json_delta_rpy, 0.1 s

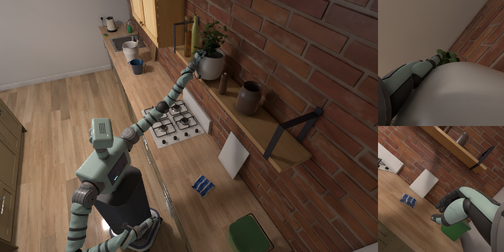R 398 -169 295, 22 52 -83, 54 64 54, 14, tips 13 26 105, 18 53 105, 3 53 105. L 410 715 961, 64 71 31, 18 25 -95, 0, tips 55 -80 67, 19 -37 52, 4 -36 52. Camera 697 -514 1590, -21 65 -73, 94 34 3

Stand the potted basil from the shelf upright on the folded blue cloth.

{"right": {"position": {"x": -0.3, "y": 0.3, "z": 0.1}}, "left": {"position": {"x": -1.4, "y": -1.6, "z": 5.4}, "rotation": {"roll": 0.3, "pitch": 0.0, "yaw": 0.1}}}
